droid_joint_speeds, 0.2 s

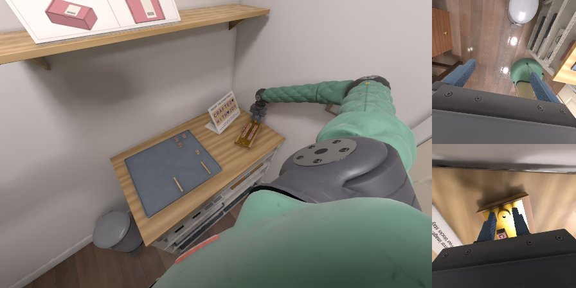R joints 40 81 -68 81 87 -62 74, 602 -815 48, 0 0 -100, -96 -27 0, 33. L joints -9 84 2 128 81 -88 38, 522 505 285, 0 0 -100, 0 -100 0, 110. Torso joints 828. Base. Head -38 49. Camera 119 -50 784, 51 -40 -76, -62 -78 0

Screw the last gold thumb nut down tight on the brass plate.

[-0.04, -0.01, 0.05, -0.01, 0.00, -0.01, -2.01, 0.70, 0.00, 0.00, 0.00, 0.00, 0.00, 0.00, 0.00, 0.00, 0.000, 0.000, 0.000, 0.00, 0.00, 0.00]
